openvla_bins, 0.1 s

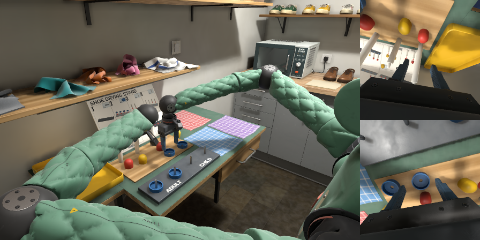R -49 120 1130, 1 91 41, -67 31 -67, 76. L -219 93 983, -47 51 72, -68 31 -67, 55. Base. Camera 645, 0 -91 -42

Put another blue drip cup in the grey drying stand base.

127 130 129 128 128 128 169 128 128 128 128 128 128 128 128 128 128
